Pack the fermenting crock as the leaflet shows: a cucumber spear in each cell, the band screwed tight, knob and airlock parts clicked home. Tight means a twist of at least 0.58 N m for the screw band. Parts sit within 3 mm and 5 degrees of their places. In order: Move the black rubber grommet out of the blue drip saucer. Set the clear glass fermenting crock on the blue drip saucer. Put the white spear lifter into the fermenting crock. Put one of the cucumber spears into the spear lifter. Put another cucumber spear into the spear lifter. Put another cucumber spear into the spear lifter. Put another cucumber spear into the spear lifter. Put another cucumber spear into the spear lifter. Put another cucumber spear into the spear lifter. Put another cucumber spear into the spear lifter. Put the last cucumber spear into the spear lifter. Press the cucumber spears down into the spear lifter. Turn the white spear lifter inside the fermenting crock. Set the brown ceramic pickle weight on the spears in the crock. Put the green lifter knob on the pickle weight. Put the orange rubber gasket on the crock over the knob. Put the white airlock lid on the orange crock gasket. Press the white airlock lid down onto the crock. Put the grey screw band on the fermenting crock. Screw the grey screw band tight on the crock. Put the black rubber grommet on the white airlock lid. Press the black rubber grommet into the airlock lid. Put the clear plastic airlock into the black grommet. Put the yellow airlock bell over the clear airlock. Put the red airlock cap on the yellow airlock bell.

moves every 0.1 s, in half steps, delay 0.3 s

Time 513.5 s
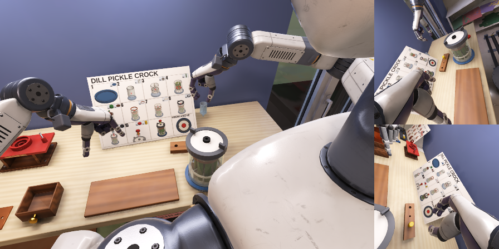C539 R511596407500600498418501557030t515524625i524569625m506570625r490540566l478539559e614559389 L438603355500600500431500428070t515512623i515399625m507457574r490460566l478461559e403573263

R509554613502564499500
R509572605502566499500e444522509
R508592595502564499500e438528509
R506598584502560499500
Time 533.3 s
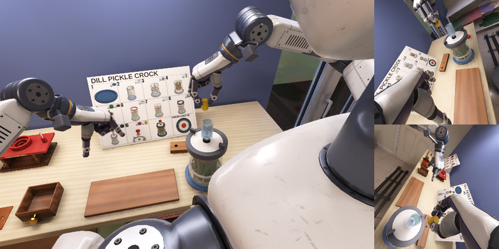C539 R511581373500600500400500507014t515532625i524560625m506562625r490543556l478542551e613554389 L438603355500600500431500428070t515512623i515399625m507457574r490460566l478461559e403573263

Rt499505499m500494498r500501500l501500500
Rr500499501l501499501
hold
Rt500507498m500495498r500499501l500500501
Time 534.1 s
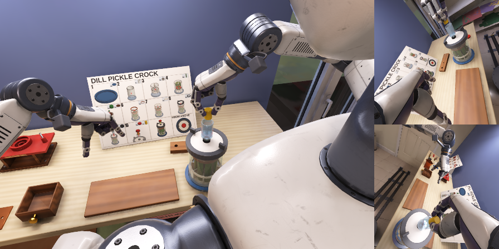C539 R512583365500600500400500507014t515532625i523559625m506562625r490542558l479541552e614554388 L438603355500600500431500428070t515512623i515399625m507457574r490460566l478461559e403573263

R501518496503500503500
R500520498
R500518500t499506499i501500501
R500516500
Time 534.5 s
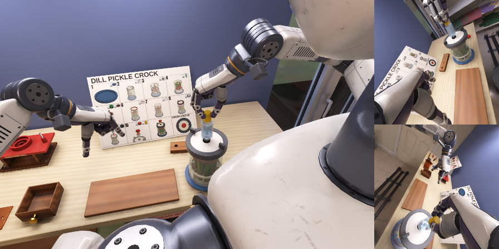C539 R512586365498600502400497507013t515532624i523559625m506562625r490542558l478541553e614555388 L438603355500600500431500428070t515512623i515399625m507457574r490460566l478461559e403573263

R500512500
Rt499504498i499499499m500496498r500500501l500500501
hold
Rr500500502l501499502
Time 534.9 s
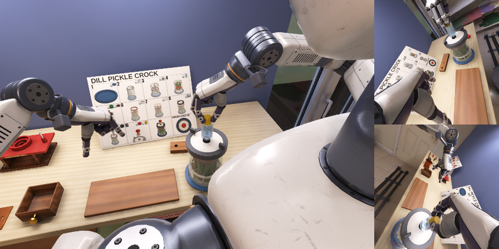C539 R512589364497600503400497507014t515532625i524560626m506562625r490542558l478541553e615557389 L438603355500600500431500428070t515512623i515399625m507457574r490460566l478461559e403573263

Rt499505499
hold
hold
Rt500503499m500498499
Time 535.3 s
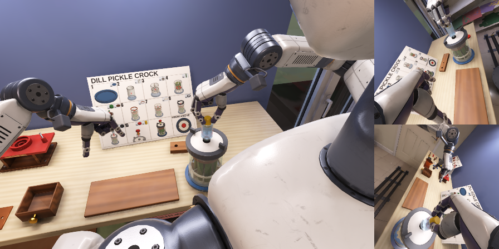C539 R512590364497600503400497507014t515532624i523559625m506562625r490542559l478541554e615558389 L438603355500600500431500428070t515512623i515399625m507457574r490460566l478461559e403573263

Rt500500499m500499500
Rt500498500i500502500m500502500
Rt500497500i500503500m500503500
hold
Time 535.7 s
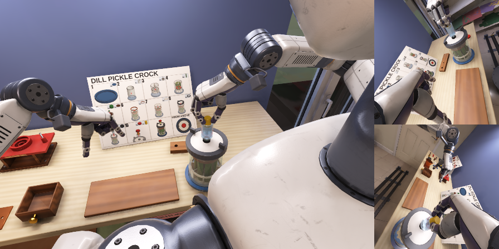C539 R512590364497600503400497507014t515531624i523559625m506563625r490542560l479540555e615558389 L438603355500600500431500428070t515512623i515399625m507457574r490460566l478461559e403573263

Rt500499500i500503500m500501500
Ri500503500r500500502l500500502
Rr500498503l500499503
R500496500i501502501r500498503
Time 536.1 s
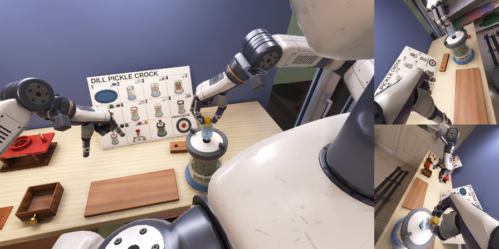C539 R512590364497600503400497507020t514529624i523561625m506565625r490542560l479540555e615558389 L438603355500600500431500428070t515512623i515399625m507457574r490460566l478461559e403573263

R500488500r500499503l500499502
R500478500l500500502
R500468500r500500502
R500472500
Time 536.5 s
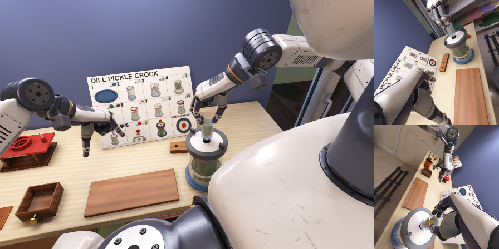C539 R512590364497600503400497507021t514529624i523565625m506565625r490540563l479539557e615557389 L438603355500600500431500428070t515512623i515399625m507457574r490460566l478461559e403573263

R500484500
hold
hold
hold
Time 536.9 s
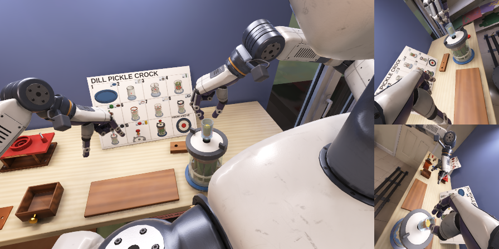C539 R512585365497600503400497507022t514529624i524565626m506565625r490540566l478539559e614555388 L438603355500600500431500428070t515512623i515399625m507457574r490460566l478461559e403573263

R512500501500496500500t501488500i500512500m500512500
R527500500500492500500t501483500i500517500m500517500
R555500501499486498500
R580504501499480498500t500492500
R602516502499472498500e606524454
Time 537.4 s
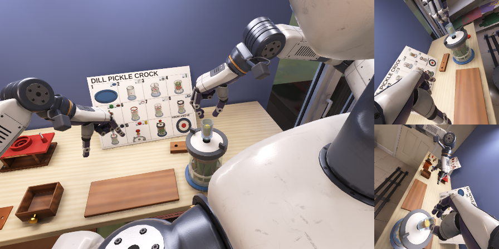C539 R513584365497600503400497506026t515527624i524567626m506567625r490540566l479539559e615555388 L438603355500600500431500428070t515512623i515399625m507457574r490460566l478461559e403573263

R611534500499466498500
R607560501499462498500
R593584500499462498500
R574602502499464498500
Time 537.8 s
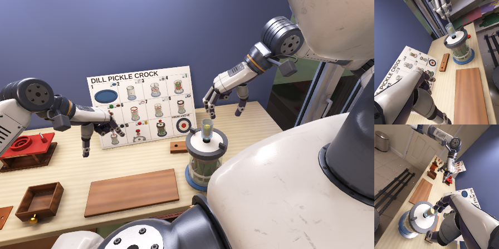C539 R527585365498600502400498493055t515512624i524582626m506582625r490540566l479539559e630559383 L438603355500600500431500428070t515512623i515399625m507457574r490460566l478461559e403573263

R562610501499466498500
R555616501499466498500
R553616501499466498500
R553614501500468498500
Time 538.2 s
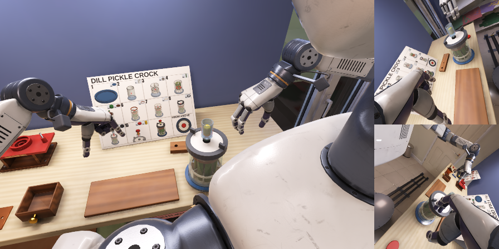C539 R546600365498600501405499469056t515512624i524582626m506582625r490540566l479539559e648567370 L438603355500600500431500428070t515512623i515399625m507457574r490460566l478461559e403573263

R553614501500468498500
R548604499500470498500
R539590499500476500500e504510493
R525564500500486500500
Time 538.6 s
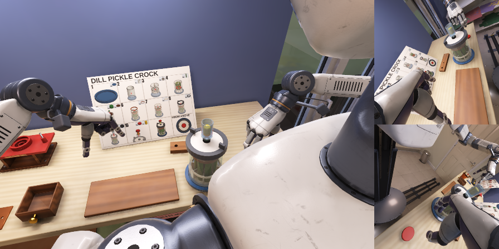C539 R556623365499600500414499448056t515512624i524582626m506582625r490540566l479539559e655573363 L438603355500600500431500428070t515512623i515399625m507457574r490460566l478461559e403573263

R510540500
R500520500500498498500
hold
hold
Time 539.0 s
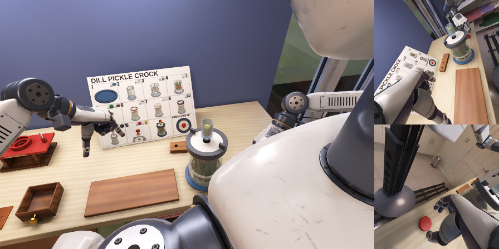C539 R565641365500600500424499435056t515512624i524582626m506582625r490540566l479539559e657576361 L438603355500600500431500428070t515512623i515399625m507457574r490460566l478461559e403573263

hold
R500508500
R500520500
R500534500
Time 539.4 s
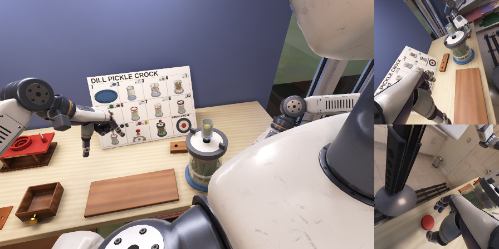C539 R565644365500600500424500434056t515512624i524582626m506582625r490540566l479539559e656577361 L438603355500600500431500428070t515512623i515399625m507457574r490460566l478461559e403573263

R500540500
R500538500
R500528500
R500516500
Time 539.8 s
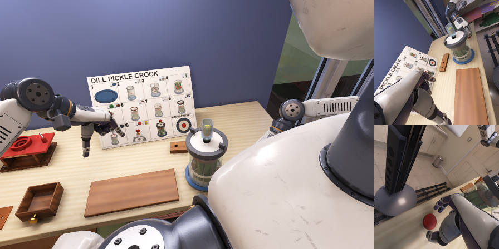C539 R565648365501600500424500434056t515512624i524582626m506582625r490540566l479539559e655578362 L438603355500600500431500428070t515512623i515399625m507457574r490460566l478461559e403573263

hold
hold
hold
Rt500506500i500495500m500495500
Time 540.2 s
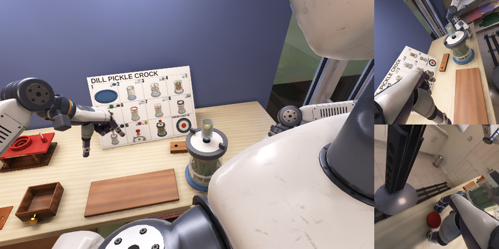C539 R565653365500600500424500434055t515512624i524582626m506582625r490540566l479539559e654580362 L438603355500600500431500428070t515512623i515399625m507457574r490460566l478461559e403573263

hold
hold
Rt500504500i500495500m500495500
Rt500504500i500494500m500495500
Rt500504500
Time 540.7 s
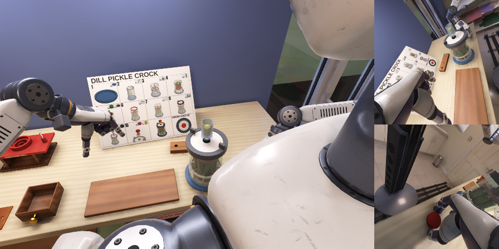C539 R564653365500600500424500434047t515516624i524579626m506578625r490540566l479539559e654580362 L438603355500600500431500428070t515512623i515399625m507457574r490460566l478461559e403573263

Rt500504500i500494500m500495500
Rt500499500i500494500m500501500
Ri500493500m500501500
Rt500507499i499496499m500497499
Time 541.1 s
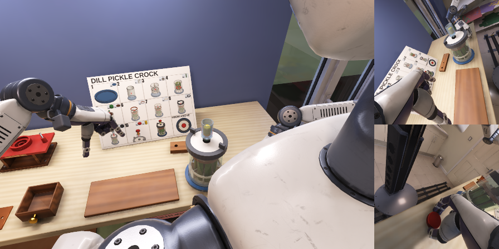C539 R564653365500600500424500434040t515519625i524574626m506573625r490540566l479539559e654580362 L438603355500600500431500428070t515512623i515399625m507457574r490460566l478461559e403573263

R502502500t501522495i498491497m500490497r500501498l500500498
Rt503535490i498485496m499484495r500500497l501500497
Rt503528492i498486496m500487496
R500498500t503525493i498487497m500488496r500500497l501501497
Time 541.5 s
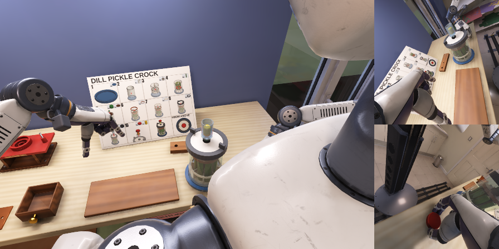C539 R564653365500600500424500434038t515519625i524571626m506572625r490540566l479539559e654580362 L438603355500600500431500428070t515512623i515399625m507457574r490460566l478461559e403573263

R500488500t503528492i498485496m500487496r500500497
R496472501t503529491m500486496l500500498
R481448502r500500497l500500498
R465428502t503530490i498484496m500486495l500500498
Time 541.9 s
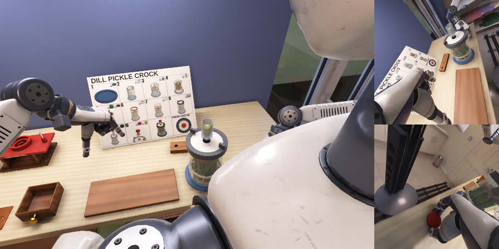C539 R565653365500600500424500434035t515521624i524571625m506572625r490540562l479540556e655580362 L438603355500600500431500428070t515512623i515399625m507457574r490460566l478461559e403573263

R448406502m500485495r500501497l500501498
R438390501t503531490l500501498
R434382502i497483495m499484494e455478549
R432378502t503533489i497482495m499483494r499501499l500501499e448474553
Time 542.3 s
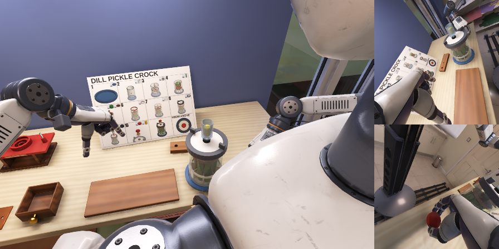C539 R560642365500600500424500435035t515522624i525571625m506572625r490540559l479540553e654579363 L438603355500600500431500428070t515512623i515399625m507457574r490460566l478461559e403573263

R432380502t503534488e439466555
R432380502i497482495r499501499
R432380502
R430382501
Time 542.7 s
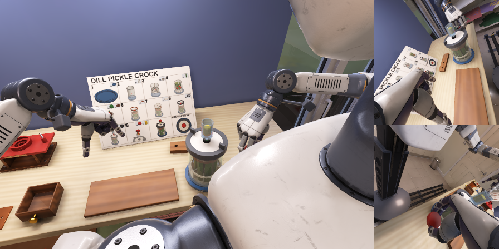C539 R547618365500600500424500434034t515522624i525571625m505571625r490541557l478541551e645575372 L438603355500600500431500428070t515512623i515399625m507457574r490460566l478461559e403573263

R421390501
R411406501
R403440503e397462534
R401474502e405474526
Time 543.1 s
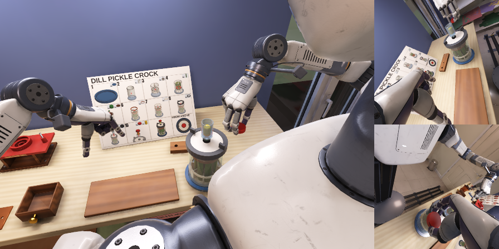C539 R531592366501600500425500434034t515522624i525571625m505571625r490542556l478542551e625565385 L438603355500600500431500428070t515512623i515399625m507457574r490460566l478461559e403573263

R430506501
R465522500
R492518500
hold
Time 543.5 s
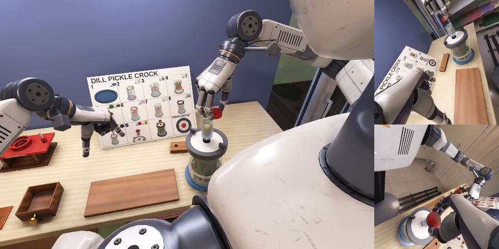C539 R515584366501600500425500434034t515522624i525571625m505571625r490542556l478542551e610560390 L438603355500600500431500428070t515512623i515399625m507457574r490460566l478461559e403573263

R502502500
hold
hold
hold
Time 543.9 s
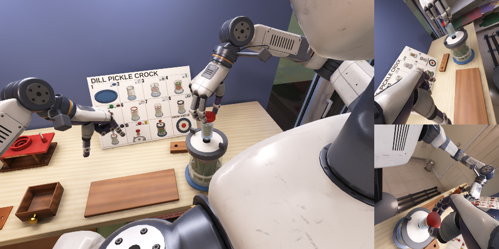C539 R512587366500600500424500434034t515522624i525571625m505571625r490542556l478542551e606561391 L438603355500600500431500428070t515512623i515399625m507457574r490460566l478461559e403573263

R502512499505500503500
R502520499509500506500
R500516498507500506500
R500506500
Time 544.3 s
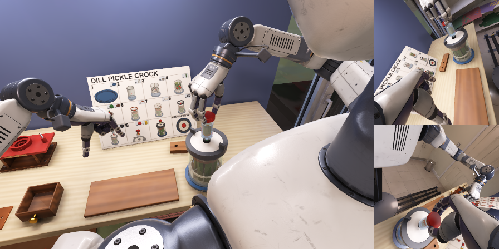C539 R512587366500600500424500434034t515522624i525571625m505571625r490542556l478542551e606561391 L438603355500600500431500428070t515512623i515399625m507457574r490460566l478461559e403573263

hold
hold
hold
R500500498502500500500
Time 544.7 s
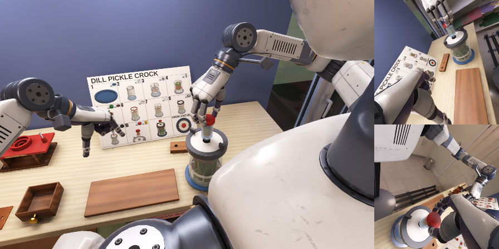C539 R512590366497600504424501435034t515522624i525571625m505571625r490542556l478542551e608562391 L438603355500600500431500428070t515512623i515399625m507457574r490460566l478461559e403573263

hold
hold
R500502500
R500506500
R500508500
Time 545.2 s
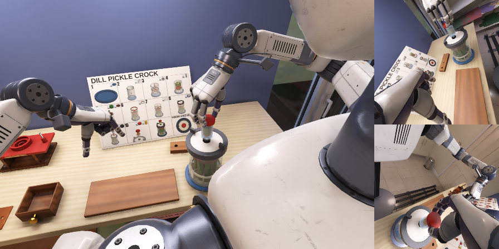C539 R512590366497600505424501434034t515522624i525571625m505571625r490542556l478542551e608562390 L438603355500600500431500428070t515512623i515399625m507457574r490460566l478461559e403573263

hold
hold
hold
R500504500
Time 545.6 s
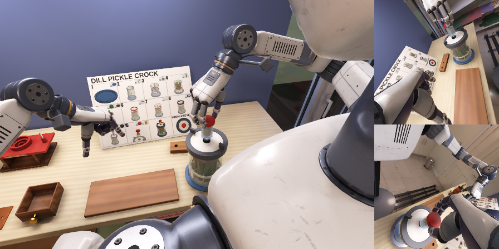C539 R512591366497600505424501435034t515522624i525571625m505571625r490542556l478542551e608563390 L438603355500600500431500428070t515512623i515399625m507457574r490460566l478461559e403573263

R500508500
R500510500
R500510500
R500510500
R500512500
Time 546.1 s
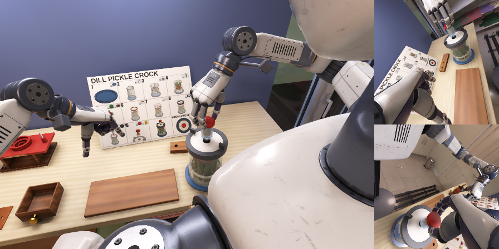C539 R512592366497600505424501435034t515522624i525571625m505571625r490542556l478542551e608563390 L438603355500600500431500428070t515512623i515399625m507457574r490460566l478461559e403573263

R500512500
hold
R500510502500500498500
hold
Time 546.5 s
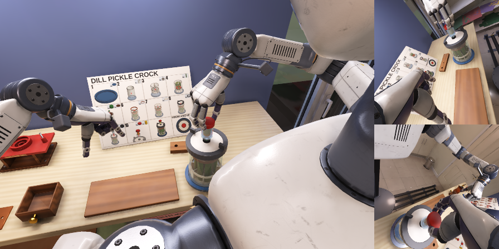C539 R512593366497600505424501435034t515522624i524570625m505571625r490542556l478542551e608564390 L438603355500600500431500428070t515512623i515399625m507457574r490460566l478461559e403573263

hold
R500500502500500500500
hold
hold
hold
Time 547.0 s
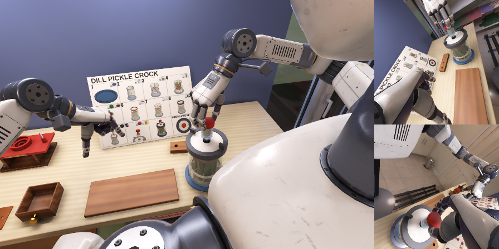C539 R512593366497600505424501435034t515522624i524570625m505571625r490542556l478542551e608564390 L438603355500600500431500428070t515512623i515399625m507457574r490460566l478461559e403573263

hold
R500502500t501526492i497486496m501487495r500501499
Rt500509498i499495499m500495499r500501500
Rt500499500i500501500m500501500r500499500
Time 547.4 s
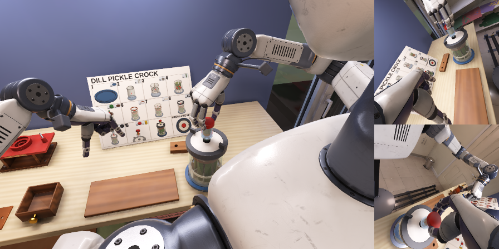C539 R512593366497600505424500435034t515522624i525570625m505571625r490542556l478542551e608564390 L438603355500600500431500428070t515512623i515399625m507457574r490460566l478461559e403573263

Rt500497500i500503500m500503500r500499500
Rt500496500i500505500m500505500
Rt500490500i500512500m500512500r500500503l501498502
Ri500509500m501509500r500499504l501497503
Rt500495500m501505500r500499507l500498505
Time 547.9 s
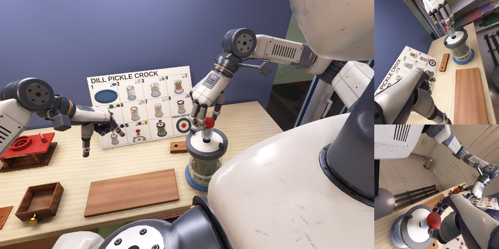C539 R512593366497600505424500435038t515519624i525572625m505573625r490541556l478542551e608564390 L438603355500600500431500428070t515512623i515399625m507457574r490460566l478461559e403573263

Ri499500500m501500500
Rt500501500r500500504l500500502
Rr500500502l501500502
R500496500r500500502
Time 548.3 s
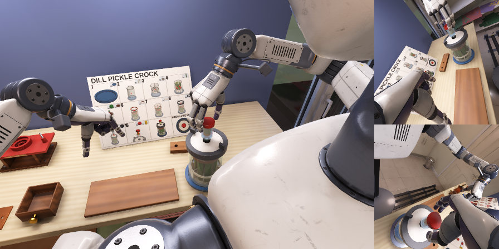C539 R512593366497600505424501435057t515510624i524582625m506583625r490540560l479539554e608564390 L438603355500600500431500428070t515512623i515399625m507457574r490460566l478461559e403573263

R502490500r500500502
R502482500500500498500l500500502
R502476500
R500482500
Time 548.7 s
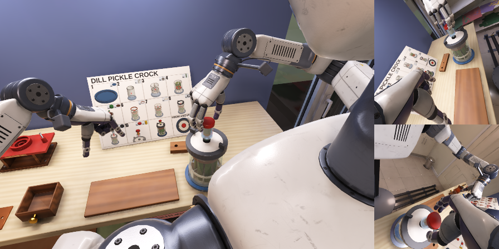C539 R512593366497600505424501435056t515511624i524582625m506582625r490540565l479539558e608564390 L438603355500600500431500428070t515512623i515399625m507457574r490460566l478461559e403573263

hold
hold
R500500500
hold
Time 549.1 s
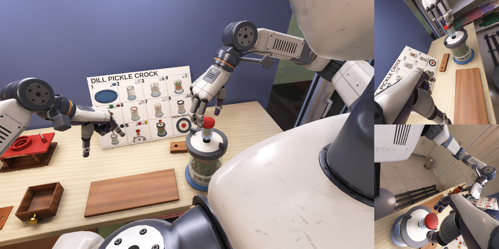C539 R512589366498600505424501435056t515511624i524582625m506582625r490540566l479539559e608562391 L438603355500600500431500428070t515512623i515399625m507457574r490460566l478461559e403573263

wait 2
R502492500
R503480503500502500500
R525476514500512500500
R557486535500526502500
R592498553498540501500e616502465
R611506566496550501500e634506448
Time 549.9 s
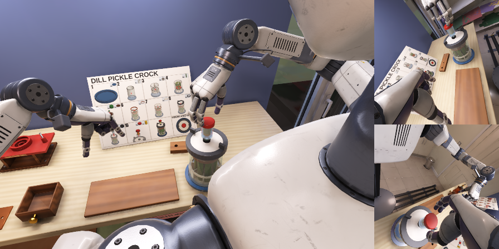C539 R513586366498600505424502436056t515511624i524582625m506582625r490540566l479539559e609561390 L438603355500600500431500428070t515512623i515399625m507457574r490460566l478461559e403573263

R619516570496556499500e636506434
R617526570498556500500
R613534567498556500500
R613538569498556500500
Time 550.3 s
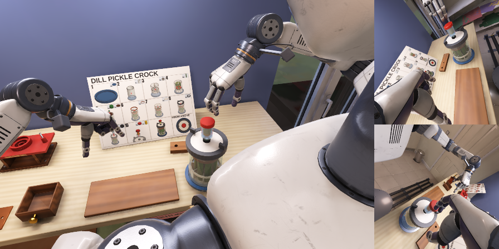C539 R528586375498600504411500455056t515511624i524582625m506582625r490540566l479539559e627561384 L438603355500600500431500428070t515512623i515399625m507457574r490460566l478461559e403573263

R615542569496556499500
R615542567496554499500
R611540566498552500500
R601536560498548500500
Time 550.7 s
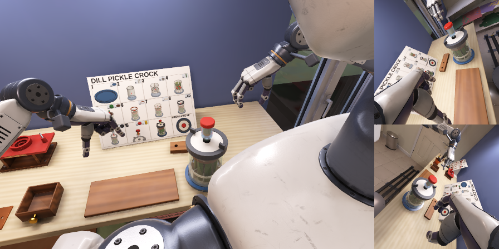C539 R554593391499600503400499498056t515511624i523582625m506582625r490540566l479539559e655565364 L438603355500600500431500428070t515512623i515399625m507457574r490460566l478461559e403573263

R581530549498540500500
R557522535499528498500
R532512520500516498500
R512504509
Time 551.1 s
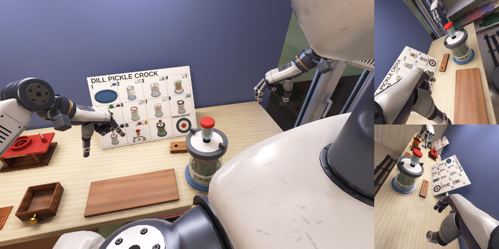C539 R573600402499600501404499528056t515511624i523582625m506582625r490540566l479539559e664565352 L438603355500600500431500428070t515512623i515399625m507457574r490460566l478461559e403573263

hold
hold
hold
hold
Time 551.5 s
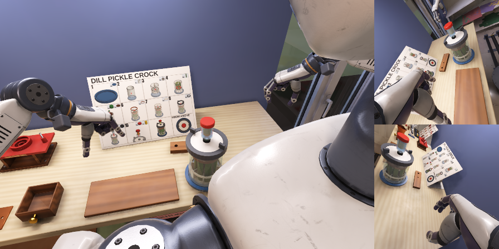C539 R581603407500600500409500541056t515511624i523582625m506582625r490540566l479539559e666565347 L438603355500600500431500428070t515512623i515399625m507457574r490460566l478461559e403573263

hold
hold
hold
hold
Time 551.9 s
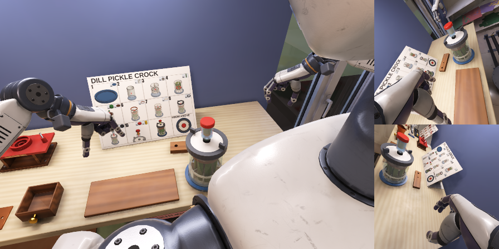C539 R581603407500600500409500541056t515511624i523582625m506582625r490540566l479539559e666565347 L438603355500600500431500428070t515512623i515399625m507457574r490460566l478461559e403573263

hold
hold
hold
hold
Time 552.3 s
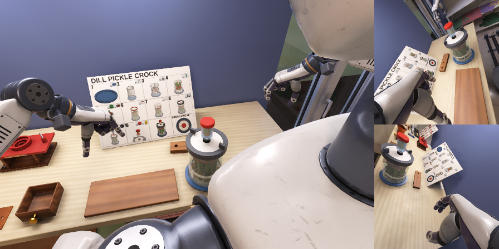C539 R581603407500600500409500541056t515511624i523582625m506582625r490540566l479539559e666565347 L438603355500600500431500428070t515512623i515399625m507457574r490460566l478461559e403573263

done
